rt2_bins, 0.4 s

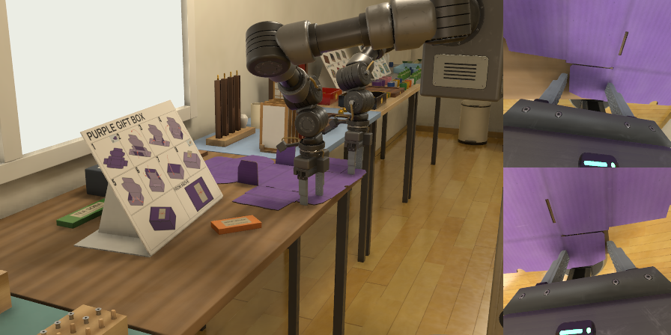R 410 -165 14, 0 6 -100, 9 -99 -6, 71. L 409 152 15, 0 -6 -100, -9 -99 6, 72. Base. Camera -260 1598 546, 49 -83 -27, -86 -51 0

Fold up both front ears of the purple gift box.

0 128 130 131 128 128 128 92 128 126 131 128 128 128 92 128 128 128
